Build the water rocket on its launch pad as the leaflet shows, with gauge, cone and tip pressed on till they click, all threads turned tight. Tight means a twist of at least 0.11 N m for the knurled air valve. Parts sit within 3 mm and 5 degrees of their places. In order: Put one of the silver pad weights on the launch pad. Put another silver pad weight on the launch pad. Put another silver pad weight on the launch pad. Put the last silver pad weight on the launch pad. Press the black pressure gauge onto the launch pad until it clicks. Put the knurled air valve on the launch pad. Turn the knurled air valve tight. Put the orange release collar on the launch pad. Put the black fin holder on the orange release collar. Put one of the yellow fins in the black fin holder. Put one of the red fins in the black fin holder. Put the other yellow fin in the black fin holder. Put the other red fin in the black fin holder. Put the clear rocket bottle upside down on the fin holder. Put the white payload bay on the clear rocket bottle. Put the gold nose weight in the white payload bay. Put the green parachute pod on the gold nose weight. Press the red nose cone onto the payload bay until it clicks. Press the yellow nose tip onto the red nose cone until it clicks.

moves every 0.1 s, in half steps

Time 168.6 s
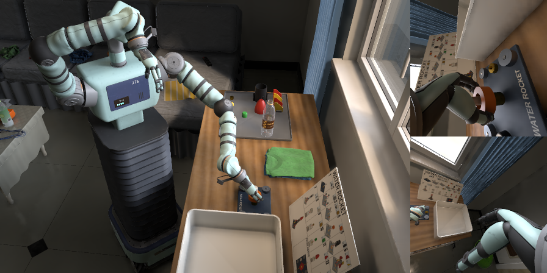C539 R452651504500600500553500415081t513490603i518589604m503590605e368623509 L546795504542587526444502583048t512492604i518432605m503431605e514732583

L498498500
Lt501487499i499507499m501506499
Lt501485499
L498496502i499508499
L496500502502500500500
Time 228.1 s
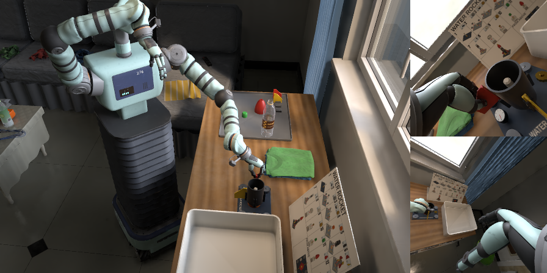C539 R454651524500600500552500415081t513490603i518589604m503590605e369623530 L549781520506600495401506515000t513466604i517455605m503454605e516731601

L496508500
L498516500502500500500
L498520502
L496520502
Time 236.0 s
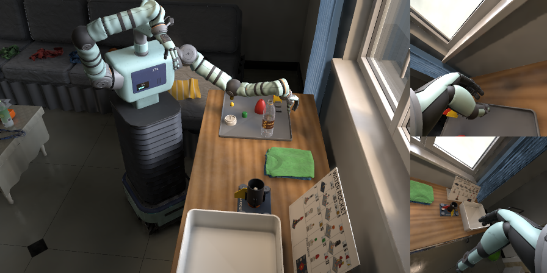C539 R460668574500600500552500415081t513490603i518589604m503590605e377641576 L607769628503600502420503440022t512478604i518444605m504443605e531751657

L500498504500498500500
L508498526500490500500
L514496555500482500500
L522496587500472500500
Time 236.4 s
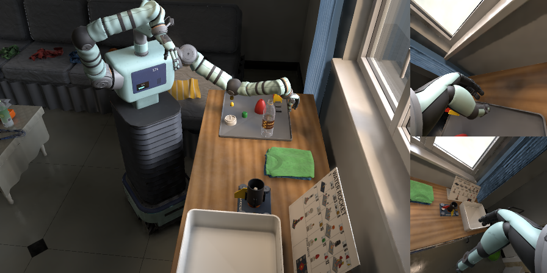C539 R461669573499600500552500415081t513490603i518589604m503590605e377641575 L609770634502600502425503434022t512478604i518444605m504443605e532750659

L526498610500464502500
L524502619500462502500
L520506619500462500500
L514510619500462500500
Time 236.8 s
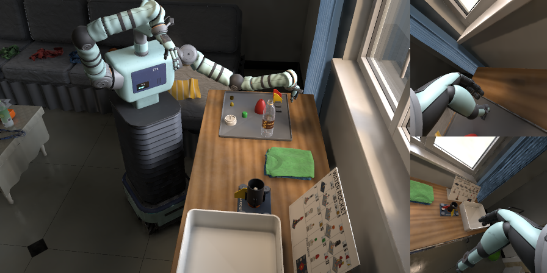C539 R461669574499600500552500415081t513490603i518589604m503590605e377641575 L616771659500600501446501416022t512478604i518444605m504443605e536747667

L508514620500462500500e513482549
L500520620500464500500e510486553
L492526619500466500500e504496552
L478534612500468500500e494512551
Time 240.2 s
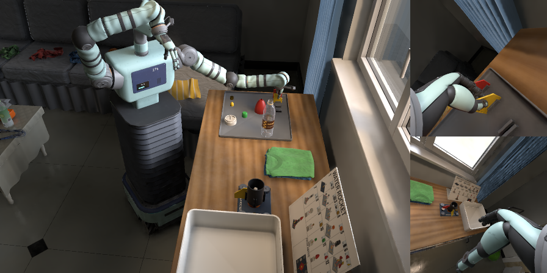C539 R461669573499600500552500415081t513490603i518589604m503590605e377641575 L606799706498600501488500401000t513468605i517456604m504455605e529758690

L496492500t500489497i499507498m499502499
L496474500
L498452500
L498424500e510488499
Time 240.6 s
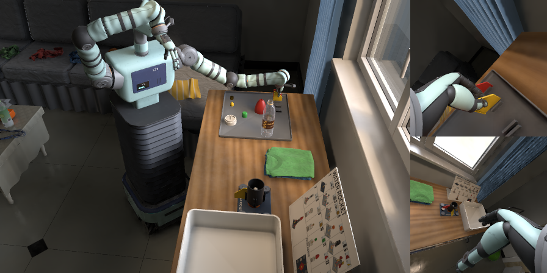C539 R461669573499600500552500415081t513490603i518589604m503590605e377641575 L606794706498600500488500401000t512467605i516456605m503455605e529758690

L496402502e516482495
L496392504e519476485
L494392504e523470478
L495394508e525466478
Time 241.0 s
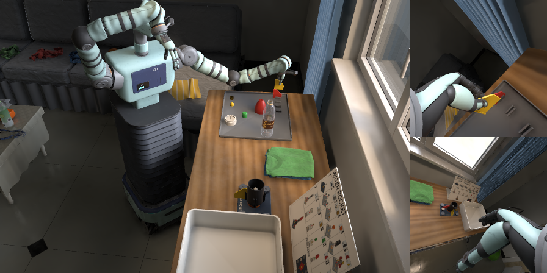C539 R461669573499600500552500415081t513490603i518589604m503590605e377641575 L605772706498600500488500401000t512467605i516456605m503455605e533753687

L493394513e527460482
L489394519500500500500e525458480
L486398527e525456478
L481412539e519460485
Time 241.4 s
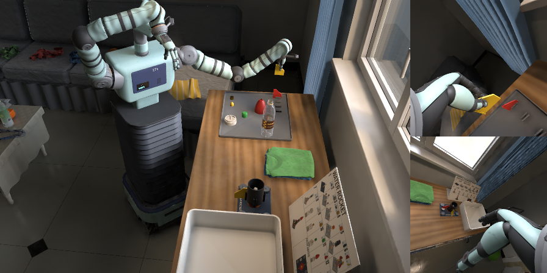C539 R461669573499600500552500415081t513490603i518589604m503590605e377641575 L604750711498600500488500401000t512467605i516456605m503455605e538745683

L477430548e514468495
L477452548e508480505
L481474543e503492510
L488488527
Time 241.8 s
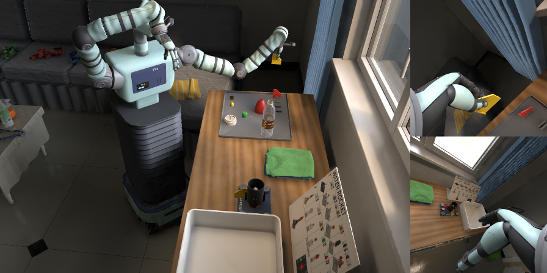C539 R460669574499600500552500415081t513490603i518589604m503590605e377641575 L600739721498600500488499401000t512467605i516456605m503455605e540740683

hold
L496496500
hold
R496496500
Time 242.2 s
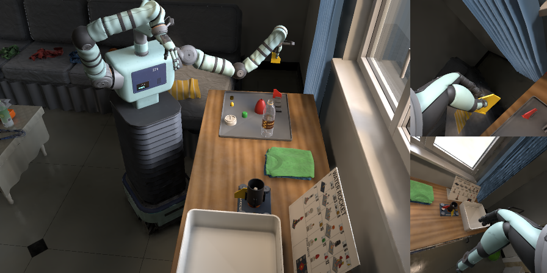C539 R461669573499600500552500415081t513490603i518589604m503590605e377641575 L599739722498600500488500401000t512467605i516456605m503455605e540740684

R494484504500500498500e500490504 L496486502e503484480
R492468507e499472508 L496470502e503460460
R492454505e499458512 L496454502e501438456
R494446502e501454514 L494446502e499428458
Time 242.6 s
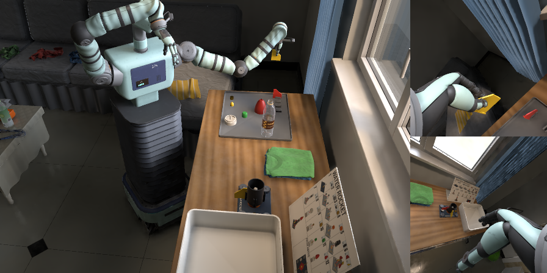C539 R460662574500600500552500415081t513490603i518589604m503590605e376636577 L599734722498600500488499401000t512467605i516456605m503455605e540732677

R496446502e503454514 L496446500e499428464
R498456500e503458510 L498454498e496434470
R500462496e502462506 L500458498e494438474
R500468494e502464502 L500466496e494442476
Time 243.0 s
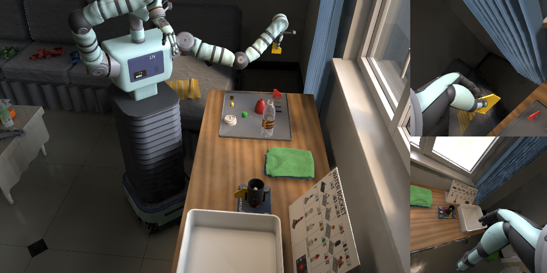C539 R460652574500600500552500415081t513490603i518589604m503590605e376626580 L599723722498600500488500401000t512467605i516456605m503455605e540716670

R498484496e502472498 L498480496e492454476
R498496498500500500500 Le497474482
hold
hold
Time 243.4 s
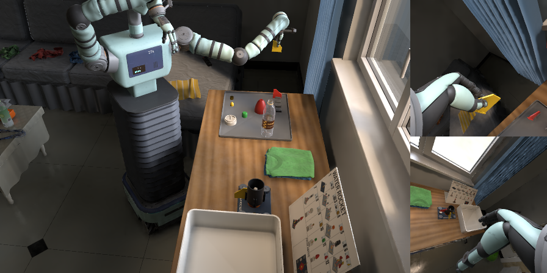C539 R461651573500600500552500415081t513490603i518589604m503590605e376622579 L599721722498600500488500401000t512467605i516456605m503455605e538710666

R496494502
hold
B501499500
B503497500
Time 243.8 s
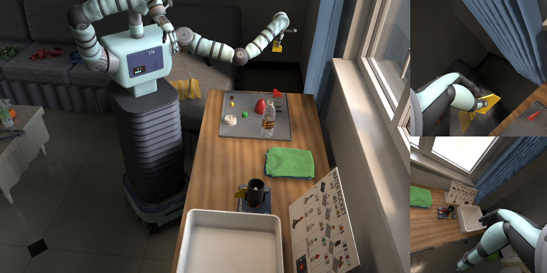C539 R461651573500600500552500415081t513490603i518589604m503590605e375622579 L600721722498600500488500401000t512467605i516456605m503455605e539710666

B507494500
B511491500
B515488500
B518484500
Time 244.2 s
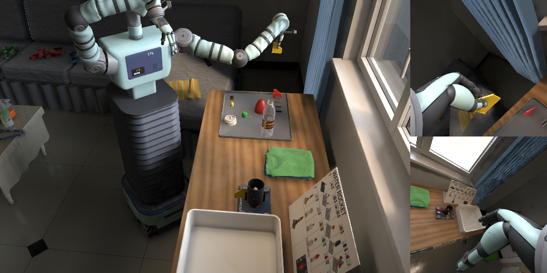C539 R460650568500600500552500415081t513490603i518589604m503590605e375623573 L599721716498600500488500401000t512467605i516456605m503455605e538710660

B522481500
B526478500
B529476500
B532473499
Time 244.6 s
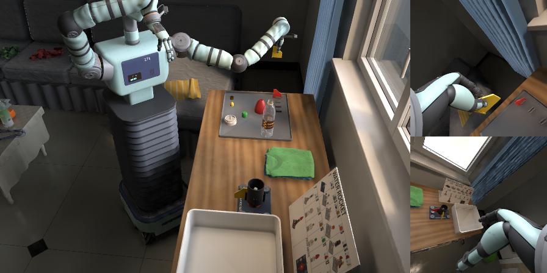C539 R457650553500600500552500415081t513490603i518589604m503590605e372623559 L596721701498600500488500401000t512467605i516456605m503455605e535710645

B535470499
B538468500
B541465500
B543463499
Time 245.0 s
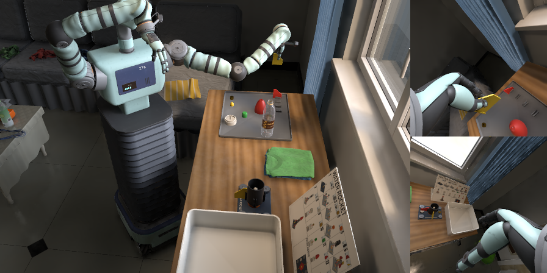C539 R454650531500600500552500415081t513490603i518589604m503590605e369623537 L593721679498600500488500401000t512467605i516456605m503455605e532710624

B545461499
B548460500
B550458500
B551456499
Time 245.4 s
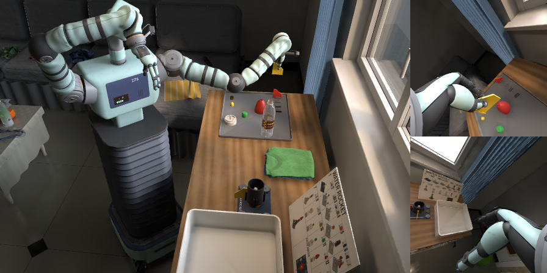C539 R450650504500600500552500415081t513490603i518589604m503590605e365623510 L589721652498600500487500401000t512467605i516456605m503455605e528710596

B552455499
B554454500
B555454500
B555453499
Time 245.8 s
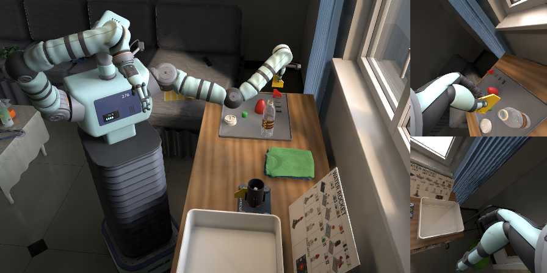C539 R445650477500600500552500415081t513490603i518589604m503590605e360622479 L584721624498600500487500401000t512467605i516456605m503455605e523710565

B555453499
B556453500
B556452500
B555452499
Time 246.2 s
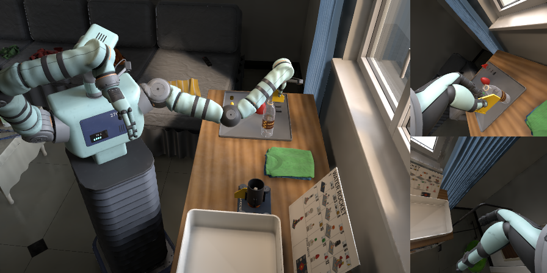C539 R439650441500600500552500415081t513490603i518589604m503590605e354622447 L579721588498600500487500401000t512467605i516456605m503455605e518710533

B555454499
B554455499
B552455500
B551456500
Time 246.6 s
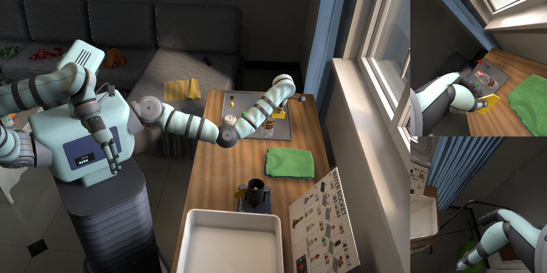C539 R434650409500600500552500414081t513490603i518589604m503590605e349622416 L574721556498600500487500401000t512467605i516456605m503455605e513710502

B550458499
B548460499
B545462500
B543463500
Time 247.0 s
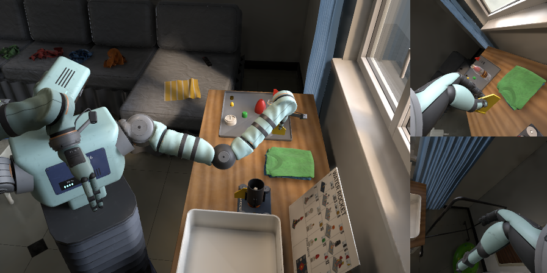C539 R429651381500600500552500414081t513490603i518589604m503590605e345622389 L570721528498600501487500401000t512467605i516456605m503455605e508710474

B541465500
B538468499
B534470499
B532473500
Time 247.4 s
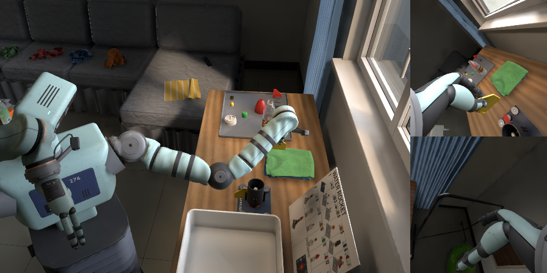C539 R426651359500600500551500414081t513490603i518589604m503590605e341622367 L566721506498600501487500401000t512467605i516456605m503455605e505710452

B529476500
B525478500
B522481500
B518485500
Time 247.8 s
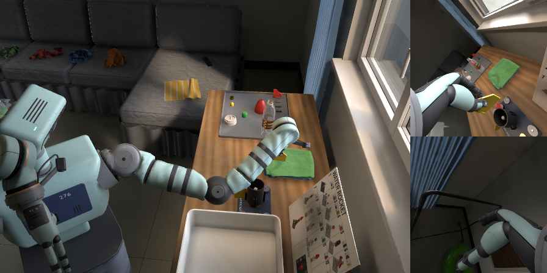C539 R423650346500600500551500414081t513490603i518589604m503590605e338622352 L564721492498600500487500401000t512467605i516456605m503455605e502710437

B514488500
B511491500
B508494500
hold
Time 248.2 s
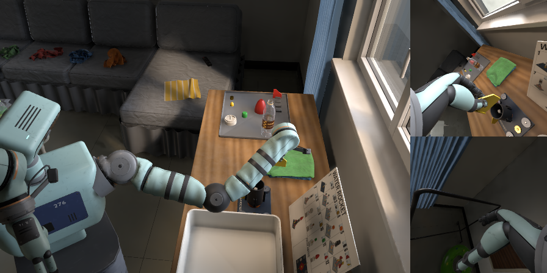C539 R422650338500600500551500414081t513490603i518589604m503590605e337622345 L563721484498600500487500401000t512467605i516456605m503455605e501710430

hold
hold
hold
hold
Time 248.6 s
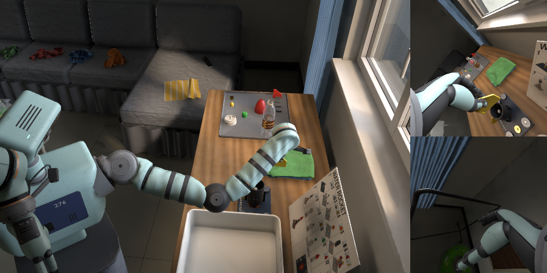C539 R422650338500600500551500414081t513490603i518589604m503590605e337622345 L563721485498600500487500401000t512467605i516456605m503455605e501710430

hold
L495502518
L496512545
L497538558
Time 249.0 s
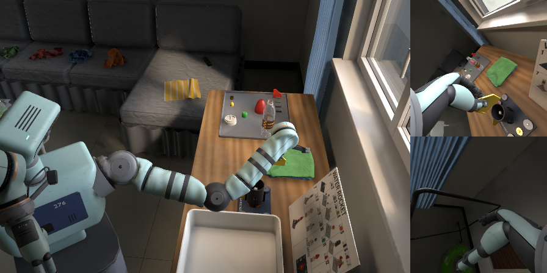C539 R422651337500600500551500414081t513490603i518589604m503590605e337622345 L562723489498600500487500401000t512467605i516456605m503455605e502711433

L499566560
L500582548
L501590532
L502594520
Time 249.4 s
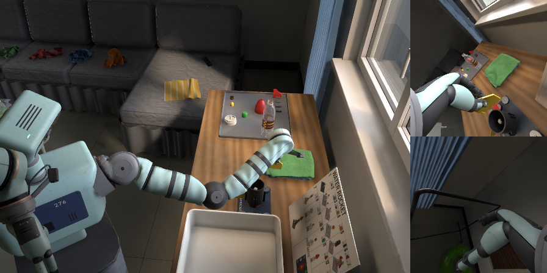C539 R422650338500600500551500414081t513490603i518589604m503590605e337622345 L563741500498600500487500401000t512467605i516456605m503455605e500720440

L501596512
L499596510
L497596506
L496586504
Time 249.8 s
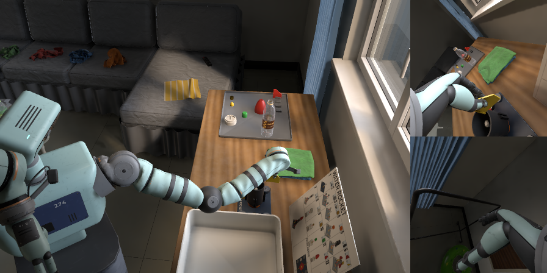C539 R422650338500600500551500414081t513490603i518589604m503590605e337622345 L564763502498600500487500401000t512467605i516456605m503455605e495730445

L496572502
L496552500
L496532500
L498514500
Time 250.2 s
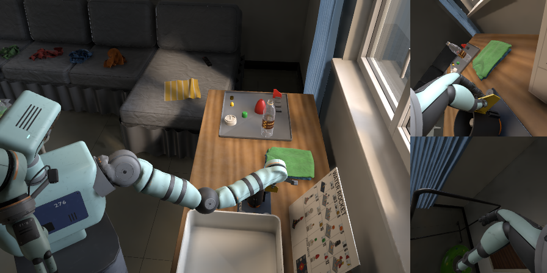C539 R422650338500600500551500414081t513490603i518589604m503590605e337622345 L564776502498600500487500401000t512467605i516456605m503455605e493734447

hold
hold
hold
L496498502502498500500
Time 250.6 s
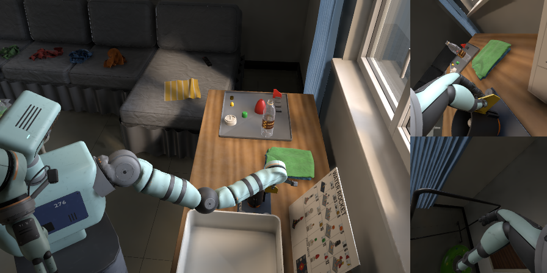C539 R422650338500600500551500414081t513490603i518589604m503590605e337622345 L564777502498600501487500401000t512467605i516456605m503455605e493734448

L494500502502494500500
L494500502500492500500
L496500502500494498500
hold
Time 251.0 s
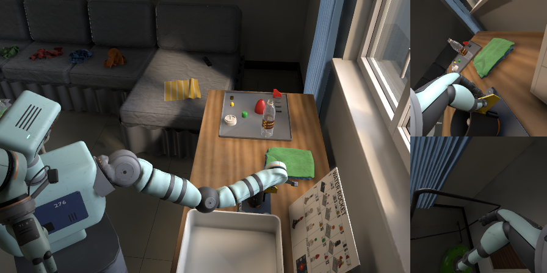C539 R422650338500600500551500414081t513490603i518589604m503590605e337622345 L563778502498600501491501400000t512467605i516456605m503455605e493734448

hold
hold
L498498500
L498500500498500498500
L498500500498502496500
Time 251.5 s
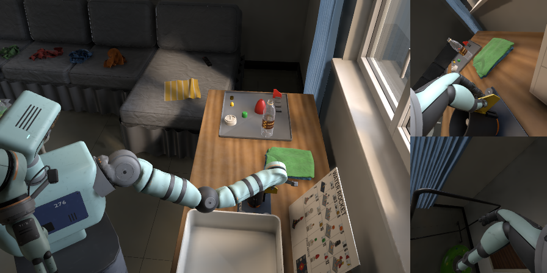C539 R422650338500600500551500414081t513490603i518589604m503590605e337622345 L564779502499600500491500400000t512467605i516456605m503455605e493734448

L496500500
L494500502
hold
L496498502
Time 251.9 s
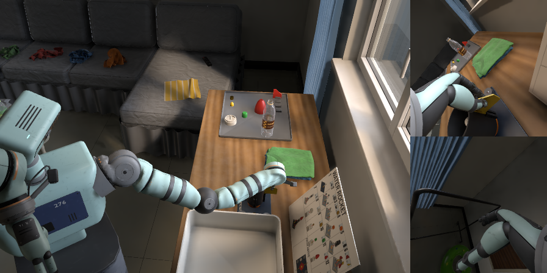C539 R422650338500600500551500414081t513490603i518589604m503590605e337622345 L563779503500600500490500400000t512467605i516456605m503455605e492735448

L496500500
L496500500
L496502500
hold
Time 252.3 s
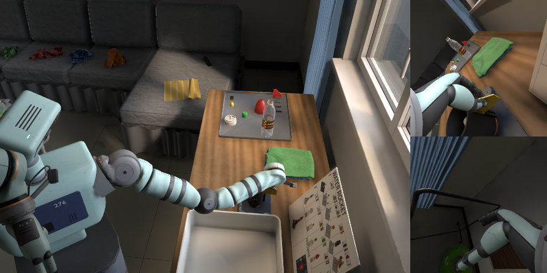C539 R422650338500600500551500414081t513490603i518589604m503590605e337622345 L563780503500600500490500400000t512467605i516456605m503455605e492735448

hold
L498496500
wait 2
L498502500
L498508500
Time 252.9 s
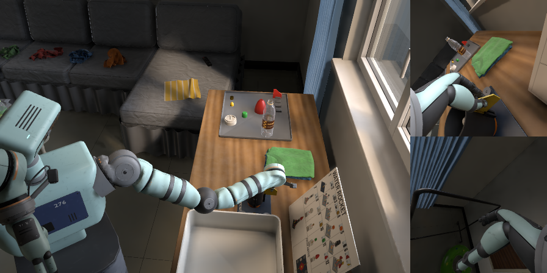C539 R422650338500600500551500414081t513490603i518589604m503590605e337622345 L563782502500600500490500400000t512467605i516456605m503455605e492735449

L496514500
L496518500498502500500
L496520500
L498522500
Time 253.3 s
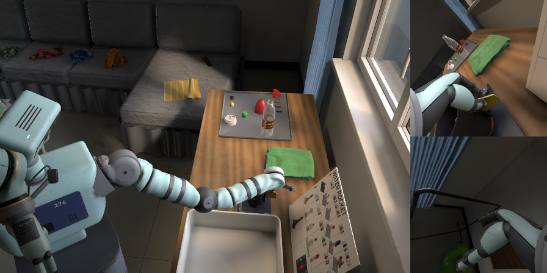C539 R422650338500600500551500414081t513490603i518589604m503590605e337622345 L563787502500600499490499401000t512467605i516456605m503455605e491736450

L498520500
L496514500
L496508500
L498504500
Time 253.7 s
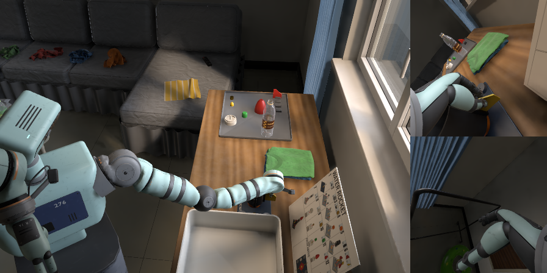C539 R422650338500600500551500414081t513490603i518589604m503590605e337622345 L563790502500600499490499401000t512467605i516456605m503455605e491736452

L498500500
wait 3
Lt500499499i501500499m501500500
L498494500t501500500i500501500m500501500
L498492500t500501500i500499500m500499500
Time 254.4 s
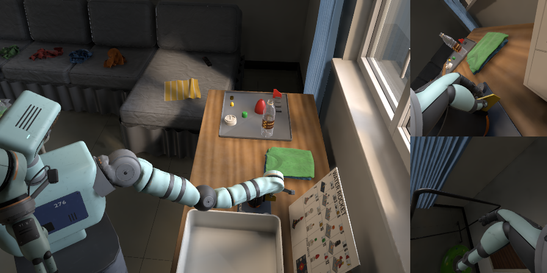C539 R422650338500600500551500414081t513490603i518589604m503590605e337622345 L563791502500600499490499401001t512468605i517455605m503454605e491736452

Lt500501500i499499500m499498500
L496494500t500502500i500498500m500497500
L496490500t500502500i500497500m500497500
L496472500t500508500i500492500m500492500
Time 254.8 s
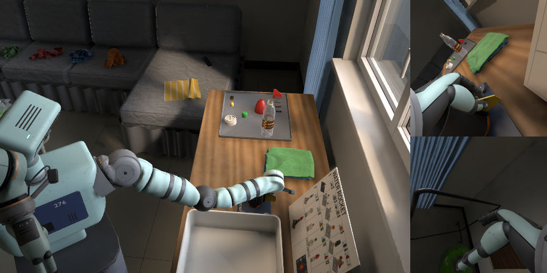C539 R422650338500600500551500414081t513490603i518589604m503590605e337622345 L563790502500600499490499401005t512470605i516453605m503451605e491736452

L496450500t500509500i501491500m500492500
L498418500
L500392498502500498500t500503499i501496500
L499382492500500494500
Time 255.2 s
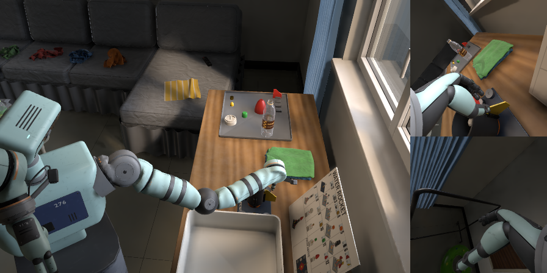C539 R422650338500600500551500414081t513490603i518589604m503590605e337622345 L564773502501600500489500401021t512478605i517444605m503444605e493734446

L499384488499500492500e516472473
L502392480499500488500e514472473
L506404473499500484500e512474469
L507430467498500480500
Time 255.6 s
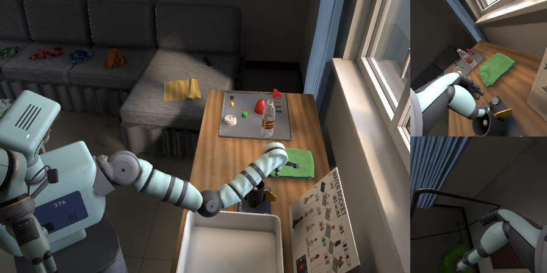C539 R422650338500600500551500414081t513490603i518589604m503590605e337622345 L565750498511599499489500401022t512478604i518444605m503444605e496728439

L507456463498500478500
L504478476499500486500
hold
hold
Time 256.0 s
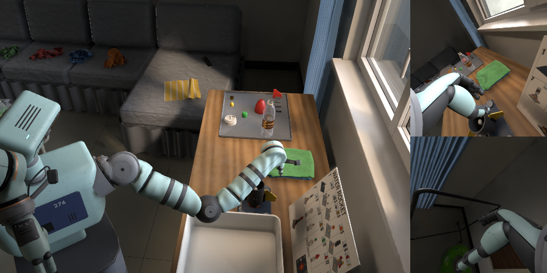C539 R422650337500600500551500414081t513490603i518589604m503590605e337622345 L567745492521598498489500401022t512478604i518444605m503444605e495728434

hold
hold
hold
hold
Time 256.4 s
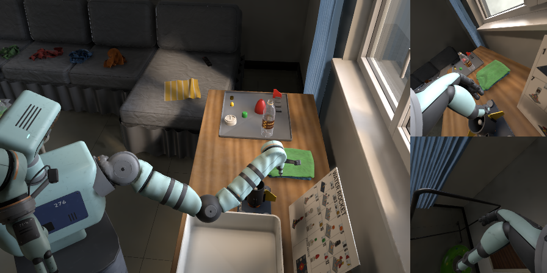C539 R422650338500600500551500414081t513490603i518589604m503590605e337622345 L567745493521598498489500401022t512478604i518444605m503444605e495728434

hold
hold
hold
B499501500
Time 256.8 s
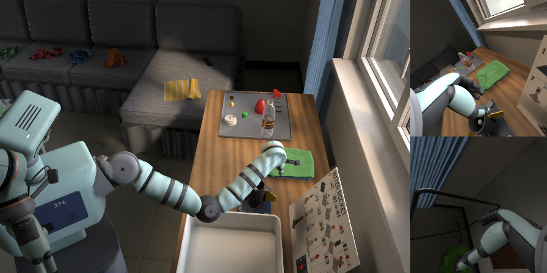C539 R422650338500600500551500414081t513490603i518589604m503590605e337622345 L567745492521598498489500401022t512478604i518444605m503444605e495728434

B497503500
B493506500
B489509500
B485513500
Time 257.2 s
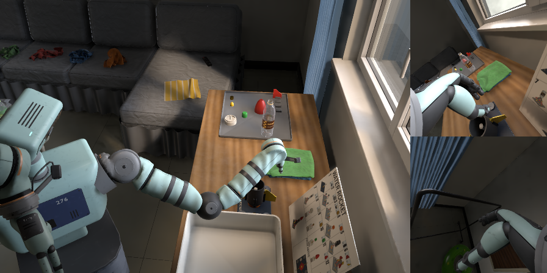C539 R423650342500600500551500414081t513490603i518589604m503590605e338622349 L567745497521598498489500401022t512478604i518444605m503444605e496728438

B481516501
B478519501
B475522500
B471525500
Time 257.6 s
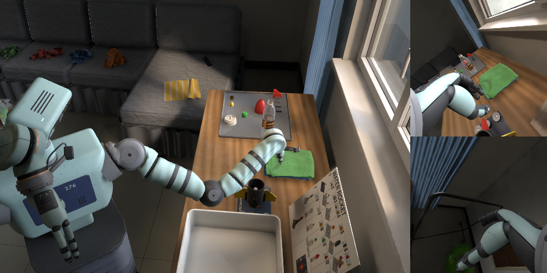C539 R425650354500600500552500414081t513490603i518589604m503590605e340622361 L569745509521598498489500401022t512478604i518444605m503444605e498728451

B468527501
B465530501
B462532501
B459535501
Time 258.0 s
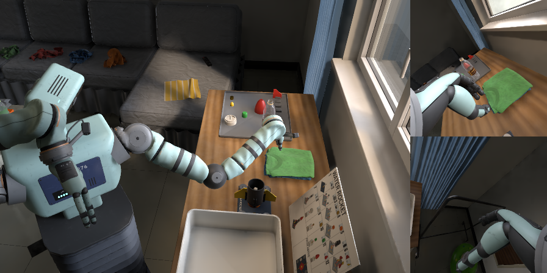C539 R429650377500600500552500414081t513490603i518589604m503590605e344622381 L573745532521598498490500401022t512478604i518444605m503444605e501728471

B457537501
B455539501
B452541501
B450542501
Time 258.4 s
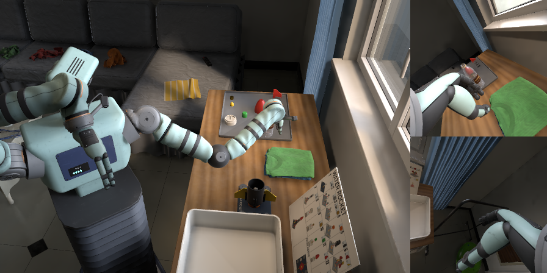C539 R434650404500600500552500415081t513490603i518589604m503590605e348622407 L577745560521598498490500401022t512478604i518444605m503444605e505728497

B449544501
B448545501
B446546501
B445547501
